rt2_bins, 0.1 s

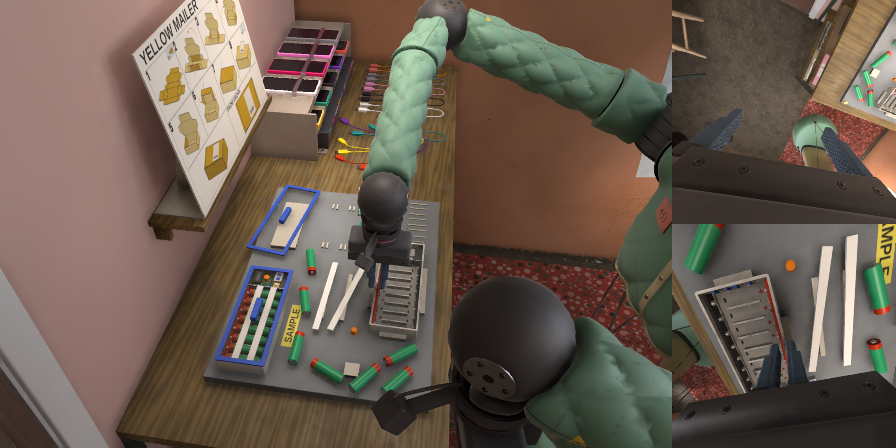R 703 56 62, 2 0 -100, 99 -13 2, 10. L 630 536 325, 0 0 -100, 0 -100 0, 110. Camera 741 786 865, 4 -74 -67, -100 -4 -2

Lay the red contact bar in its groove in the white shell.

0 128 128 124 128 128 127 231 128 128 128 128 128 128 0
